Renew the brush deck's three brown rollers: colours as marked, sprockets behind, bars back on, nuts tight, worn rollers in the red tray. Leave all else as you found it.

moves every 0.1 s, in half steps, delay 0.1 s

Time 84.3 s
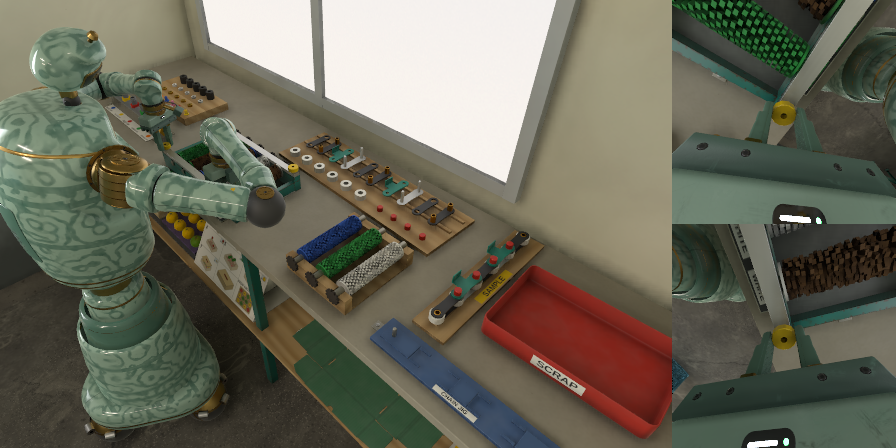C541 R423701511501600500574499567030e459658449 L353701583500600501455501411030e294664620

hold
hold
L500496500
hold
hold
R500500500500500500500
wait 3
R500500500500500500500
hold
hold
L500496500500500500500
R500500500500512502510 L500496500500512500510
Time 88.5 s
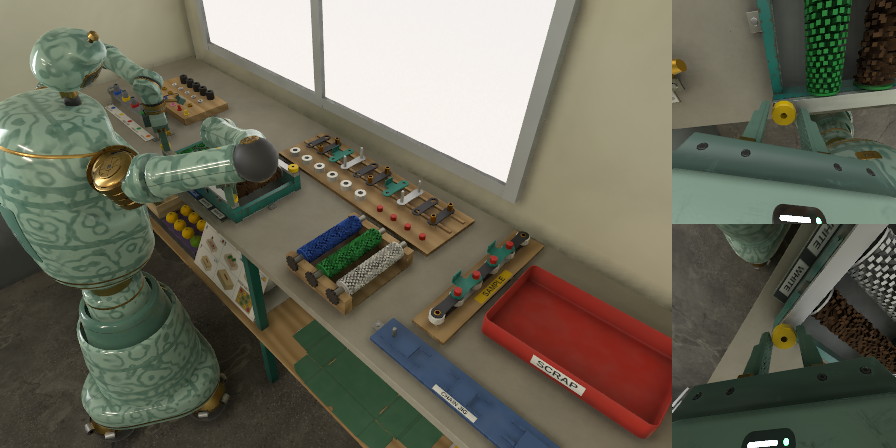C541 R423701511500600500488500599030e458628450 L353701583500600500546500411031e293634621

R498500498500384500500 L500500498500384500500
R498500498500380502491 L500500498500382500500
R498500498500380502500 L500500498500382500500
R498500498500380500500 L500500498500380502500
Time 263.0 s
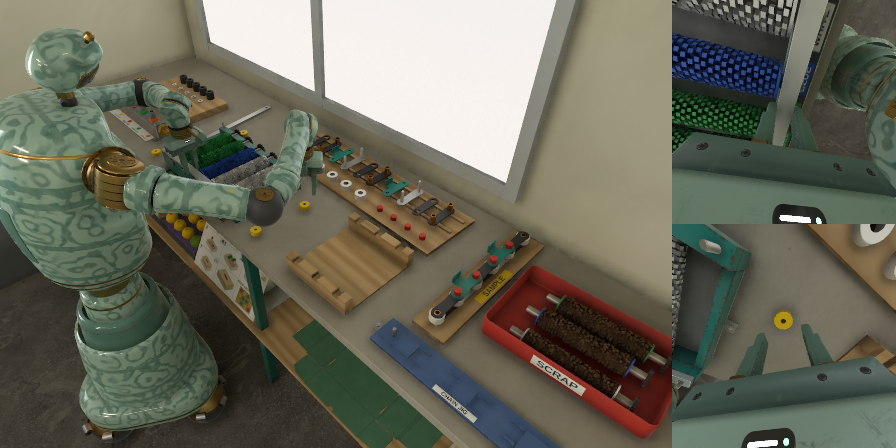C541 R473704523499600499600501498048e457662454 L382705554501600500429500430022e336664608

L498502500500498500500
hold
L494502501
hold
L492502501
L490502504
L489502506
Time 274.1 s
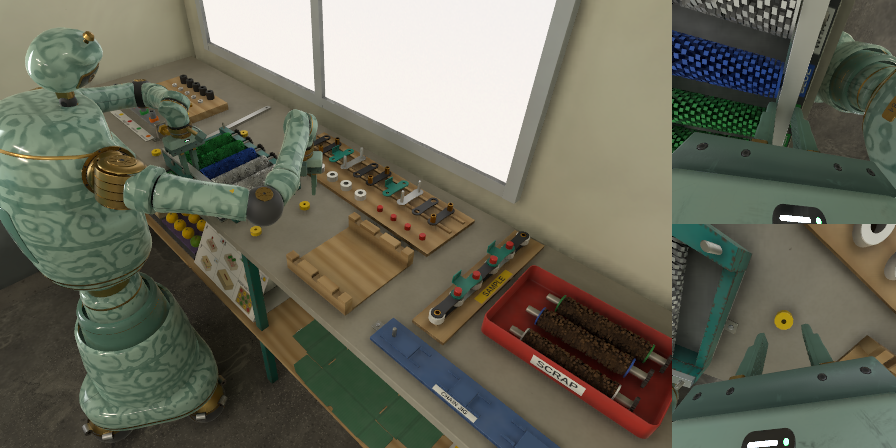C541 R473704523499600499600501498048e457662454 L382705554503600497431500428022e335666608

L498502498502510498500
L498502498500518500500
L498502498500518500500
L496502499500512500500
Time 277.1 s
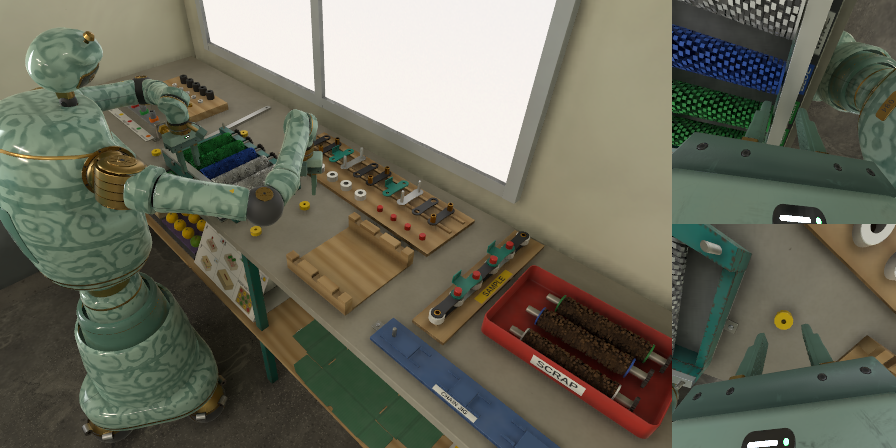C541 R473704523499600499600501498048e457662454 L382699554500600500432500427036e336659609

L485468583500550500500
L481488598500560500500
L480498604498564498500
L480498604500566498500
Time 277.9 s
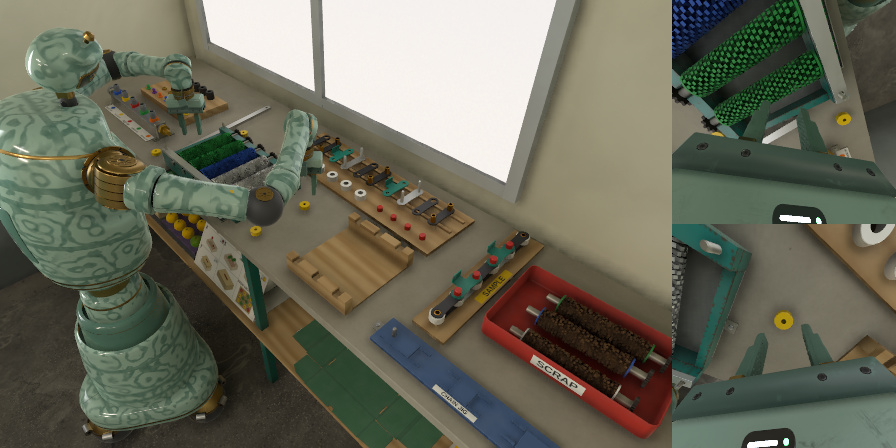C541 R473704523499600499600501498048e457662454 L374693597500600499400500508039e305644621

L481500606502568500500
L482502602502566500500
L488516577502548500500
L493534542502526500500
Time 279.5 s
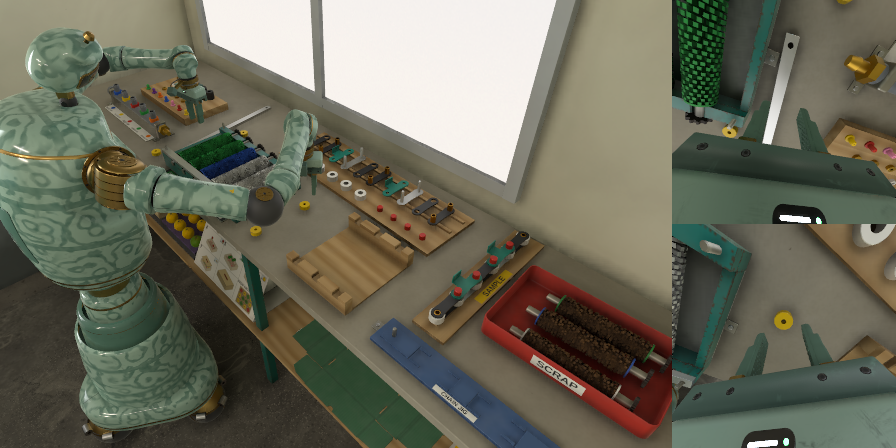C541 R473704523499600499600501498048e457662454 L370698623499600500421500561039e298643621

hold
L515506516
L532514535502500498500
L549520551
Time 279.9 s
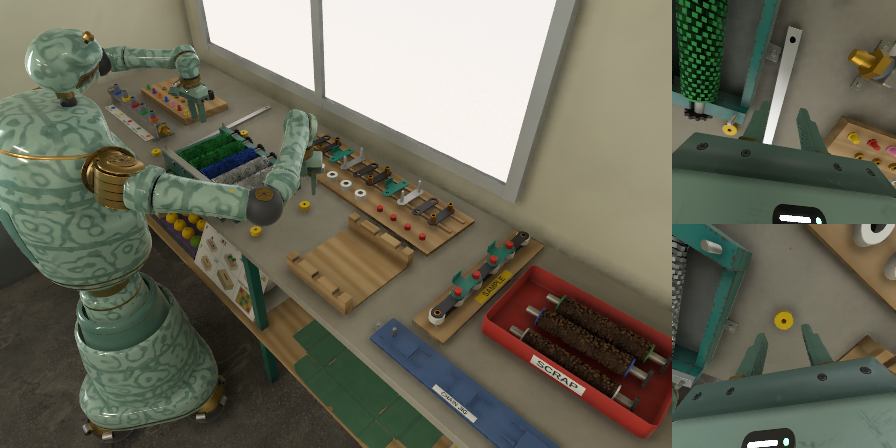C541 R473703523499600499600501498048e457662454 L373700627500600500421500561039e302643621

L557522562
L561524565500502500500
L562526567
L562528567502502498500
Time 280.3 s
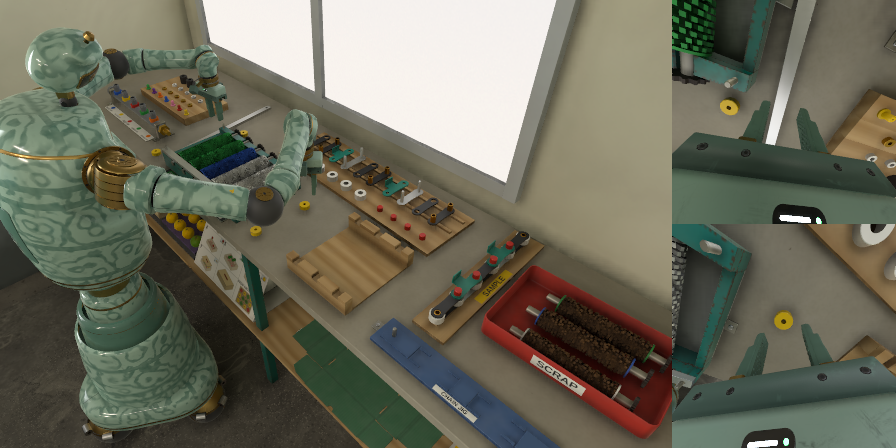C541 R473704523499600499600501498048e457662454 L386705641499600499421500562039e319646618

L557528564
L542536548
L525546526504502499500
L510546513
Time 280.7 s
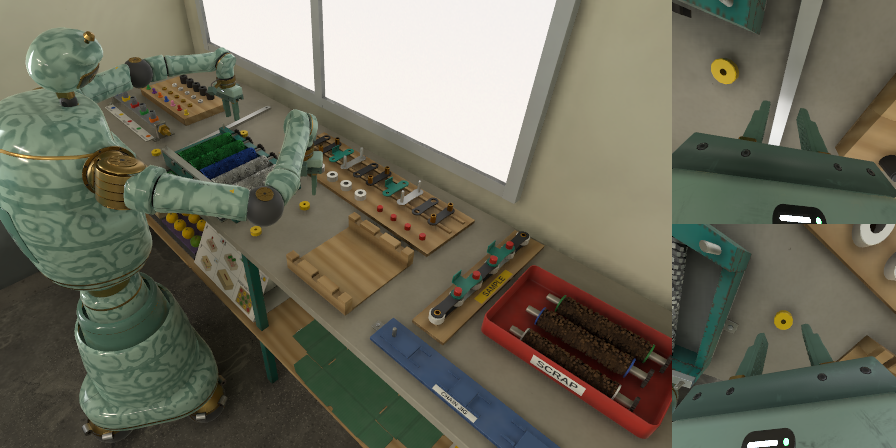C541 R473704523499600499600501498048e457662454 L396713651500600499422500563039e337651610

L503538506
L500522502
L500506500500498500461
hold
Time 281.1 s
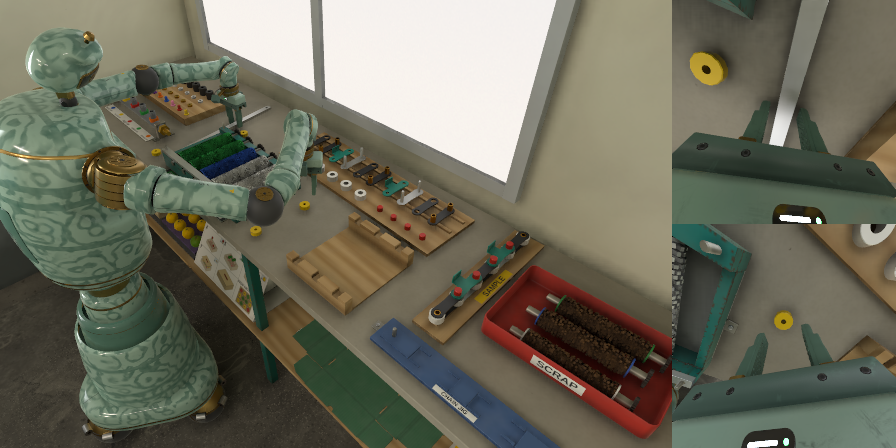C541 R473704523499600499600501498048e457662454 L396719652500600500422500563021e340654608

hold
hold
L498494498
L498478498
L498458500
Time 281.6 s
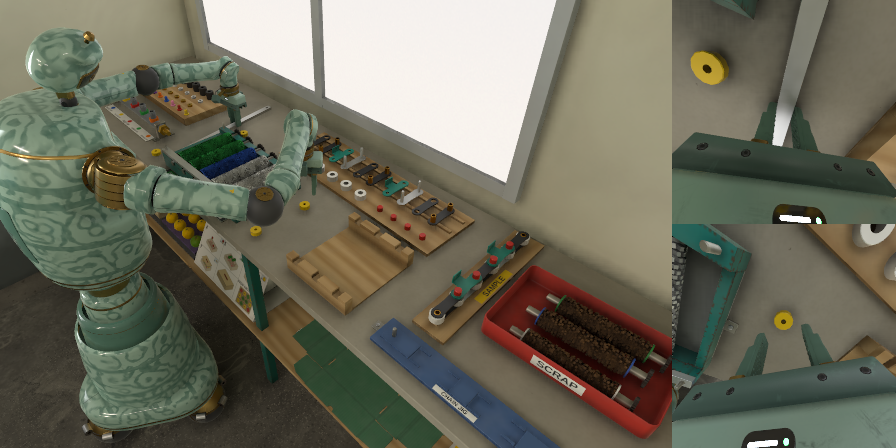C541 R473704523499600499600501498048e457662454 L396718652500600500422500562022e339653609

L498440498
L500428498
L500420498
L499416494500498500500
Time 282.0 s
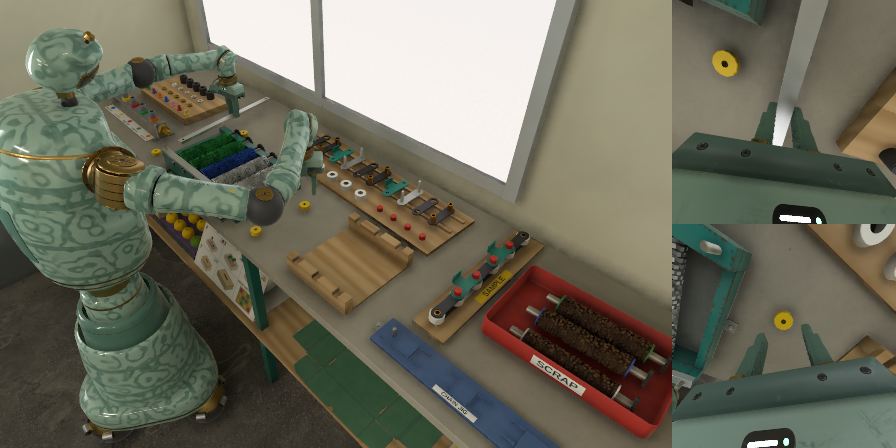C541 R473704523499600499600501498048e457662454 L396705652500600500422500562022e337645610

L506432477500482500500
L516454459500462500500
L524478447500454500500
L525492443498450500500
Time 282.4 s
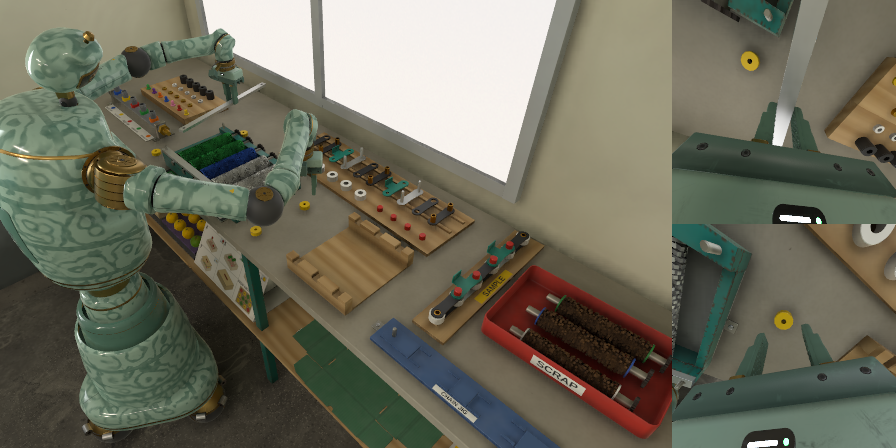C541 R473704523499600499600501498048e457662454 L399693646501600501411500546022e335639611

L523498442498450500500
L523498442498450500500
L525496441498450500500
L525498441498448500500
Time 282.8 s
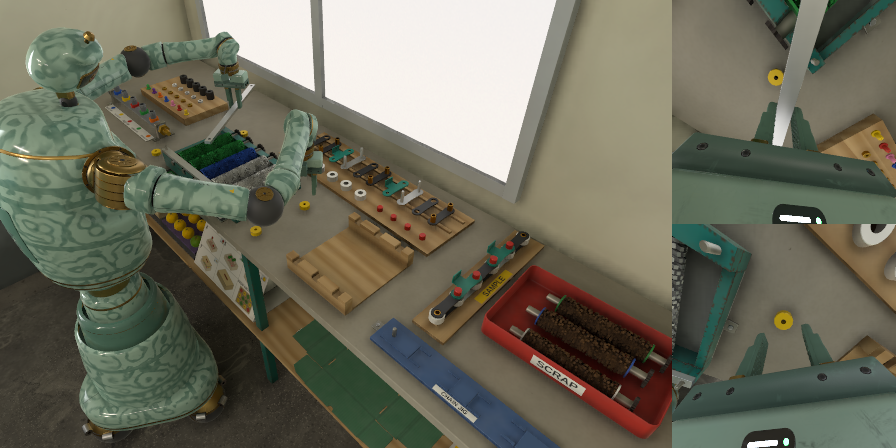C541 R473704523499600499600501498048e457662454 L405692634500600501400500508022e336640610

L525498441498448500500
L523498444498450500500
L523498444500450500500
L523498442500450500500e520516489
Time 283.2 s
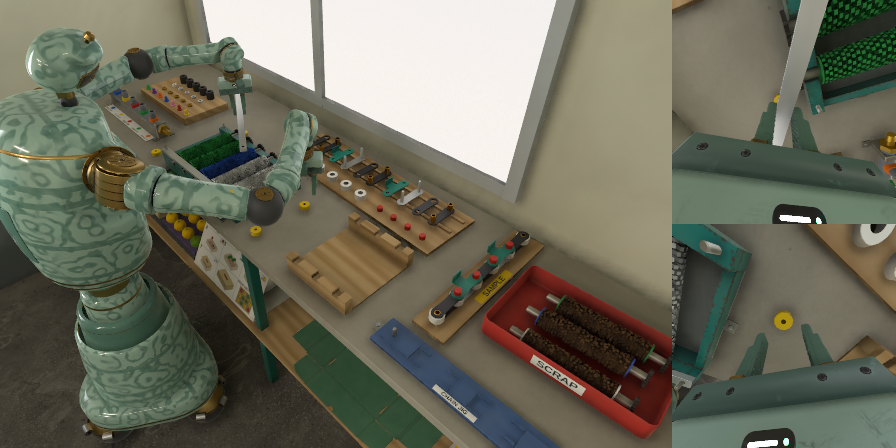C541 R473704523499600499600501498048e457662454 L411692621500600500405500468022e340641608

L523496444498450500500
L524500446498452500500
L518508459498462500500
L510518472498476498500
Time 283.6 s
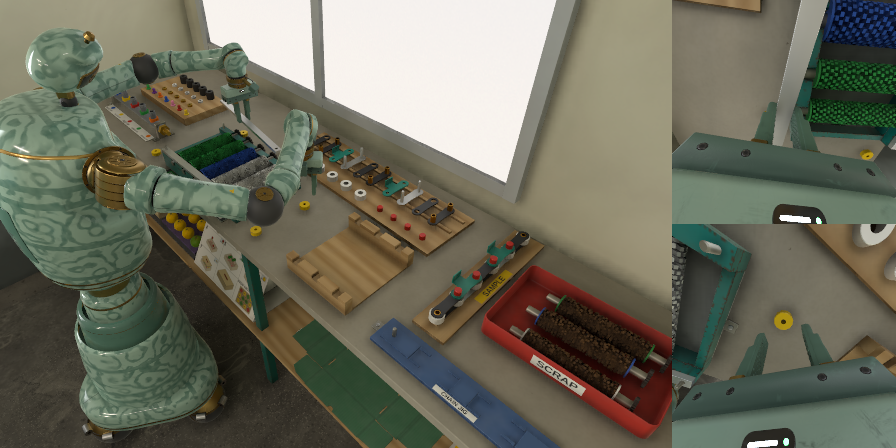C541 R473704523499600499600501498048e457662454 L416693610500600501424500435022e345645605

L504514485500490498500
L501502496500498500500
hold
hold
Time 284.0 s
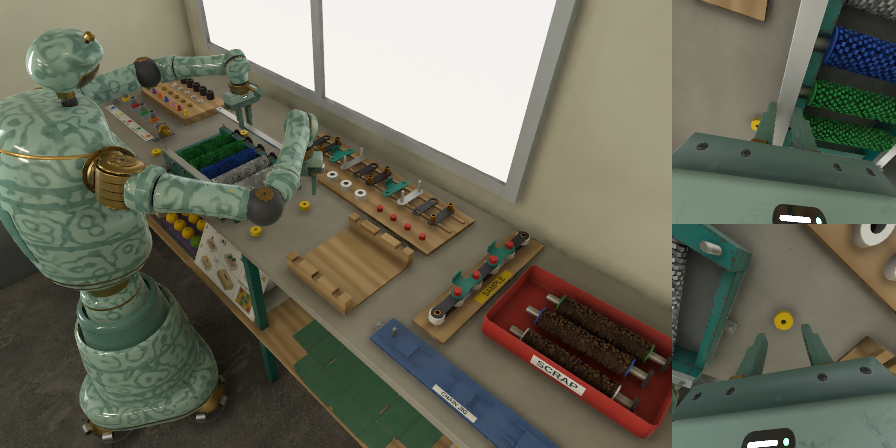C541 R473704523499600499600501498048e457662454 L417696607500600500429500430022e345646605

hold
L498498500500500498500
hold
L502498488
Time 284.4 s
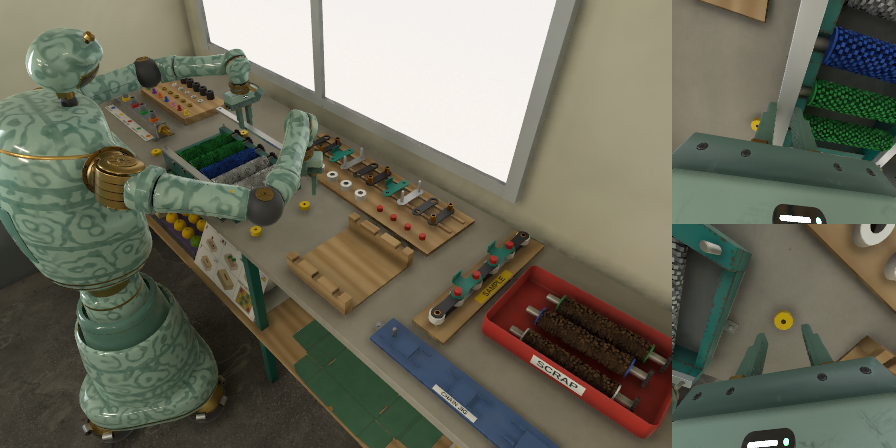C541 R473704523499600499600501498048e457662454 L417696607500600500429500430022e345646605

L509498466
L516498449
L519498440
L516502447
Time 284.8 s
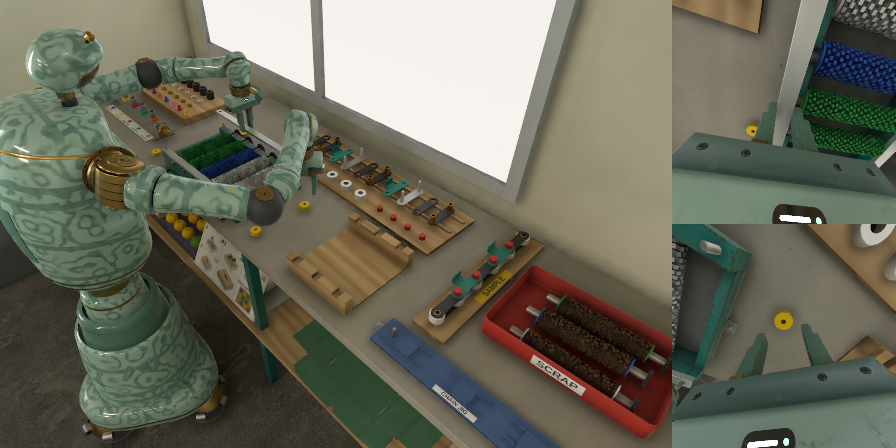C541 R473704523499600499600501498048e457662454 L420696599500600500429501430022e348647602

L510508464
L505508481
L501502492
hold
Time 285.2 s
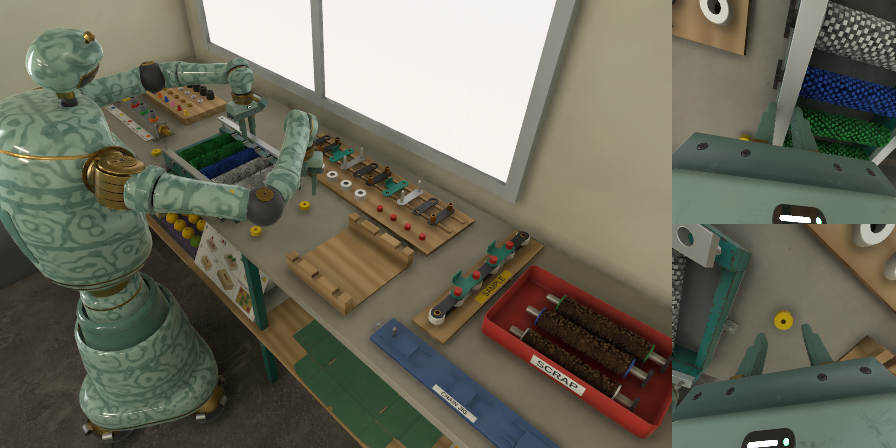C541 R473704523499600499600501498048e457662454 L422698593500600500429500430022e350648600

hold
hold
L500500500
L500506500
L498508498498502500500
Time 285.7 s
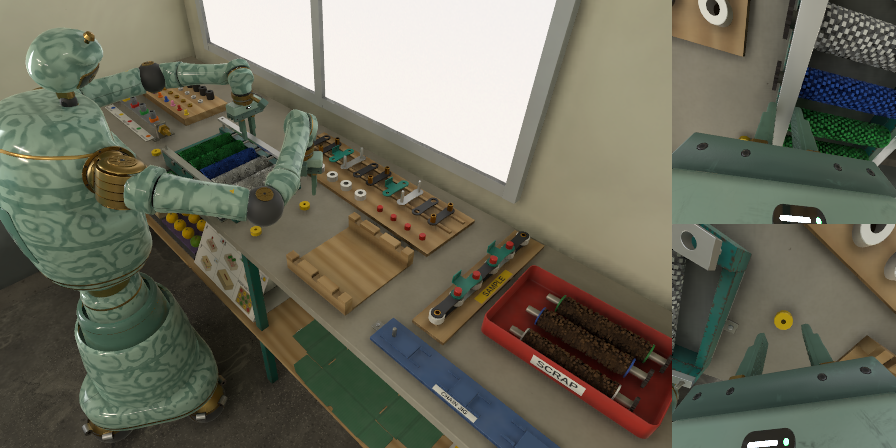C541 R473704523499600499600501498048e457662454 L422698593500600500429500430022e350649600

L498504498
L498502500500500500500
L496500499
hold
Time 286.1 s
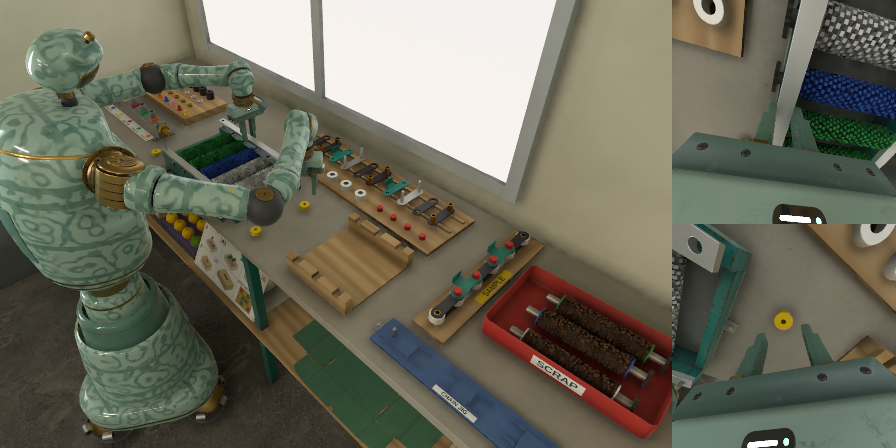C541 R473704523499600499600501498048e457662454 L422700593500600500428500430022e350649600

L497498496
L501500496
hold
L504498497
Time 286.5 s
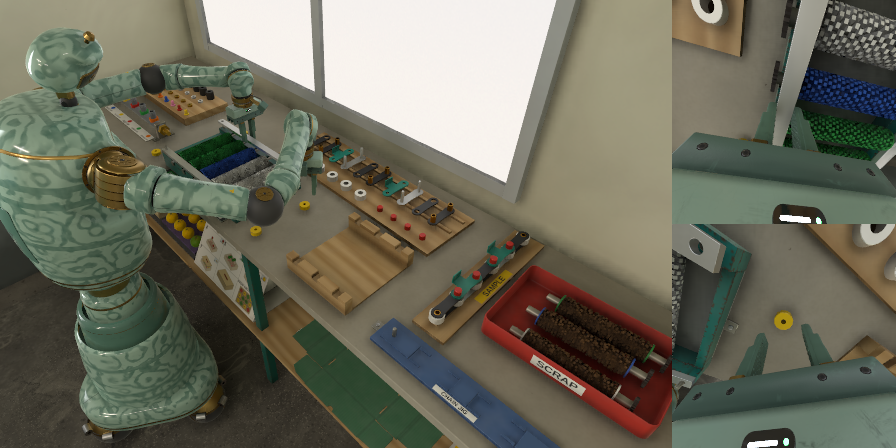C541 R473704523499600499600501498048e457662454 L422700592500600500429500430022e350650600

L506498499
L504498501
L502500502
L500500502
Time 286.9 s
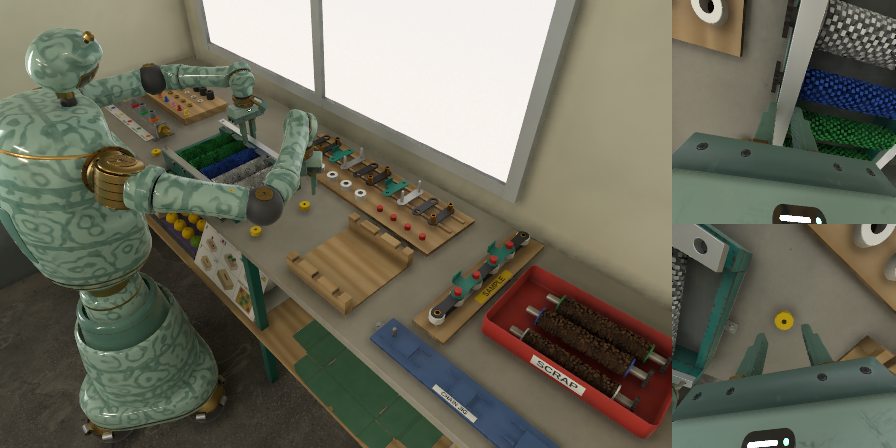C541 R473703523499600499600501498048e457662454 L422700593500600500429499430022e351650600

L498498502
L496500501
L495500497
L497500494
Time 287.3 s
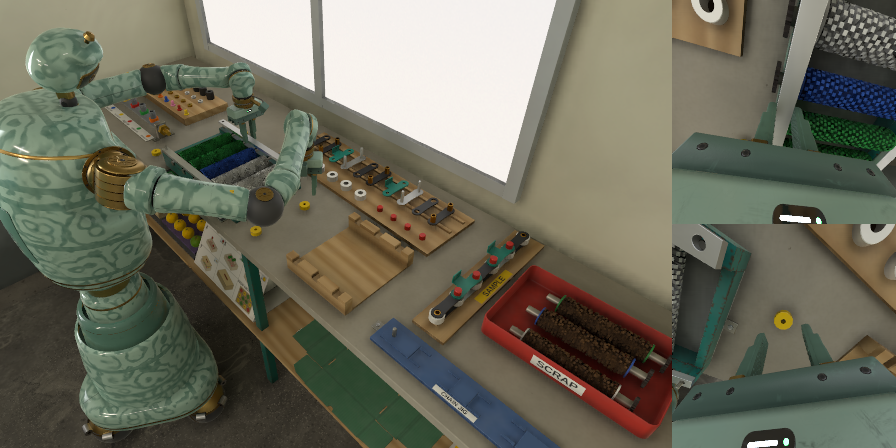C541 R473704523499600499600501498048e457662454 L422701593500600500429500430022e350650600

L501502496
L502504498
L502506500
L502508500
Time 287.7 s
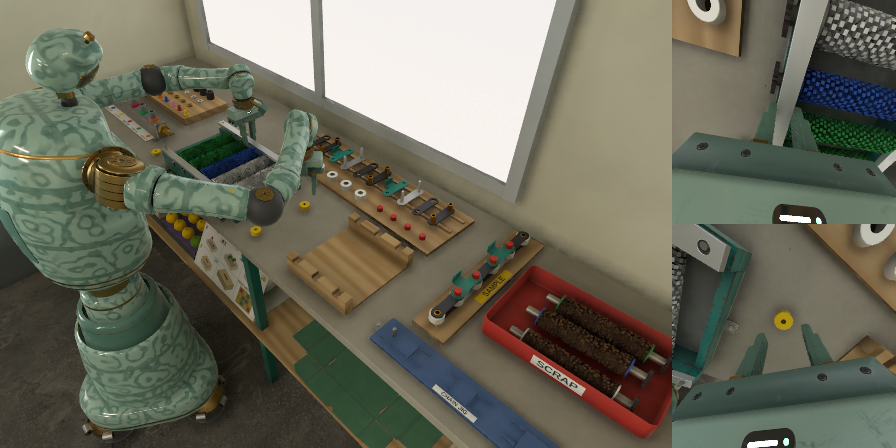C541 R473704523499600499600501498048e457662454 L422702593500600500429500430022e350651600

L500508498
L500508498
L500508498
L500506498
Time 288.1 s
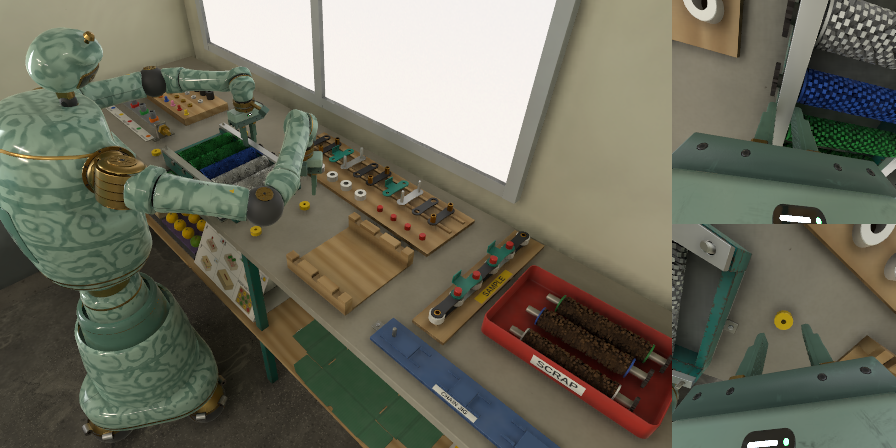C541 R473704523499600499600501498048e457662454 L422704593500600500429500430022e350652600

L500504498
hold
hold
L500498500
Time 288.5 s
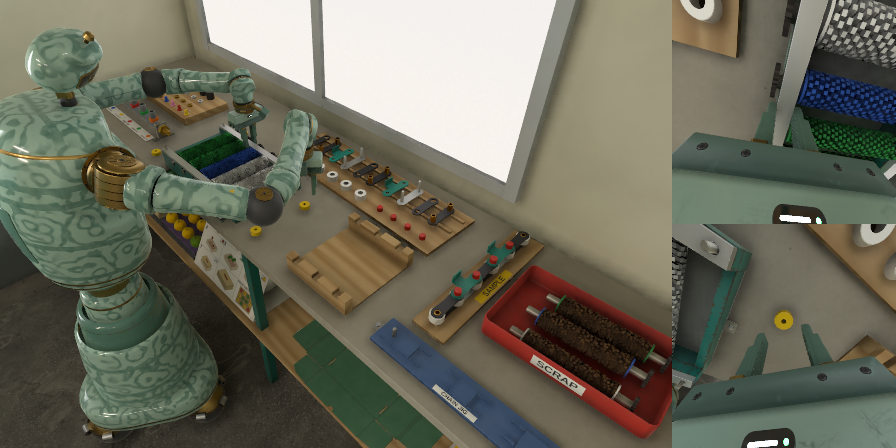C541 R473704523499600499600501498048e457662454 L422705593500600500429500430022e350652600

hold
hold
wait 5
L500498500500500500514
hold
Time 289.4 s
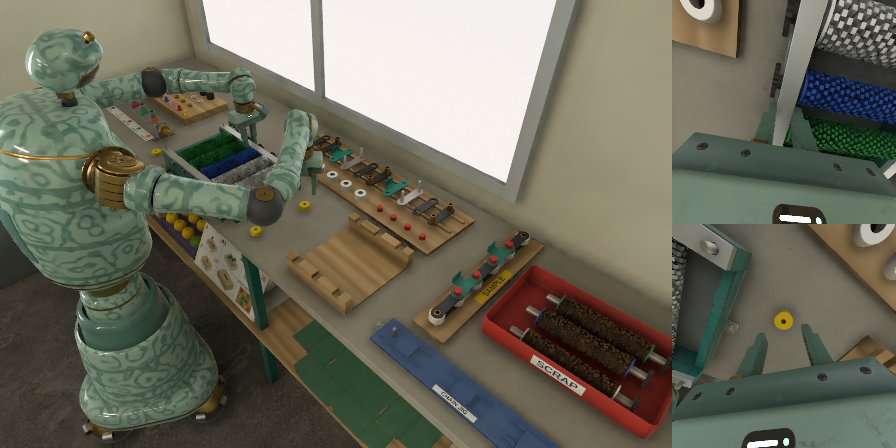C541 R473704523499600499600501498048e457662454 L422705593500600500429500430022e350652600

hold
L498500498
hold
L498482500
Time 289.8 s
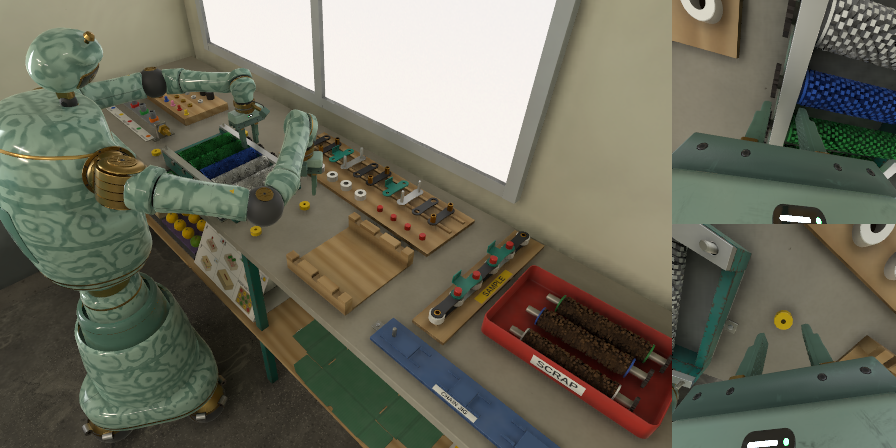C541 R473704523499600499600501498048e457662454 L422705593500600500428500430036e350652600

L500456498
L494446515500488500500
L483450545500470500512
L471466574500452500500
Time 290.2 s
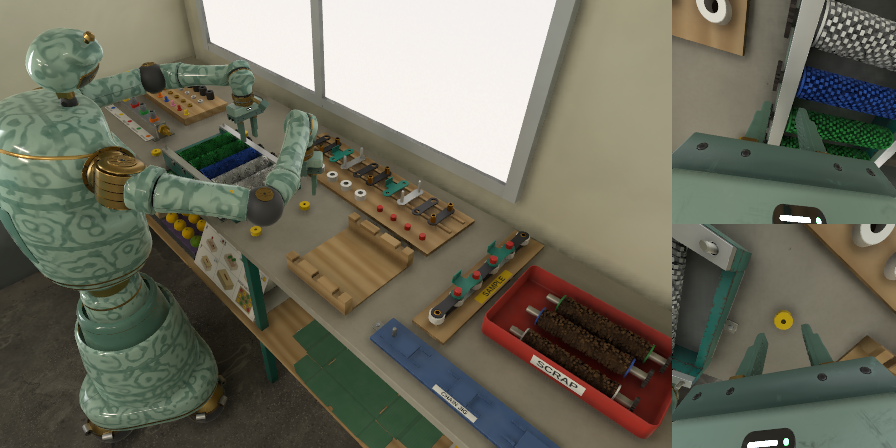C541 R473704523499600499600501498048e457662454 L421696595500600500434500425040e349646602

L464486591500440500500
L463498599500436500500
L462500603500434502500
L463512595500434502500
